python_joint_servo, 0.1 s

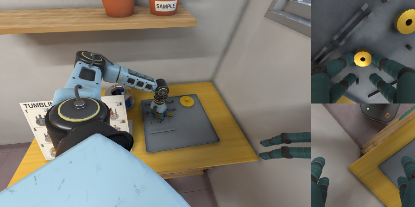R joints -46 147 64 110 -56 80 139, 402 -98 1161, 0 0 -100, -29 96 0, 112, tips 19 -66 131, 19 66 131, -19 66 131, -19 -66 131. L joints 70 73 -102 102 -97 67 -45, 376 366 846, -14 -4 -99, 26 -96 0, 23, tips 19 19 132, 19 -20 132, -19 -19 131, -19 18 131. Torso joints 771. Base. Head 49 50. Camera 104 60 1466, 42 49 -77, 76 -65 0
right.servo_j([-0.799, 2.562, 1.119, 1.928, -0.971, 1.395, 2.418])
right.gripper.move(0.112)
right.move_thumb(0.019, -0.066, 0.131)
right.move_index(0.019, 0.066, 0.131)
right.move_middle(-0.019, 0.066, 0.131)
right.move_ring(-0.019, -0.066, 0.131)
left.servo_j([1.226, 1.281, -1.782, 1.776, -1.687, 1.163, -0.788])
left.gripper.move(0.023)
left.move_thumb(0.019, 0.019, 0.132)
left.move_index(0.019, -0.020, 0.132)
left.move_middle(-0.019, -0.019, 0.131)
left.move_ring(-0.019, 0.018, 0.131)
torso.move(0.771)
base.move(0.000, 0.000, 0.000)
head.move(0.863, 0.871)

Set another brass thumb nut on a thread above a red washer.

left.gripper.move(0.008)
left.move_thumb(0.019, 0.018, 0.131)
left.move_index(0.019, -0.019, 0.131)
left.move_middle(-0.019, -0.015, 0.131)
left.move_ring(-0.019, 0.014, 0.131)
head.move(0.860, 0.870)
